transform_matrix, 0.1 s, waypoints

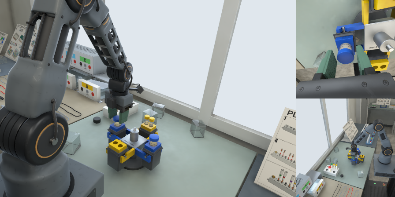R 427 11 158, 0 0 -100, -20 -98 0, 44. Base. Camera -191 -369 591, 83 35 -43, 43 -90 9
matrix: 0.980 -0.198 0.002 0.427 -0.198 -0.980 0.002 0.011 0.001 -0.003 -1.000 0.158; gripper: 0.044
base: 0.000 0.000 0.000

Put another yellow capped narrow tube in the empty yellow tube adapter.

matrix: 0.980 -0.198 -0.003 0.430 -0.198 -0.980 0.002 0.013 -0.003 -0.002 -1.000 0.182
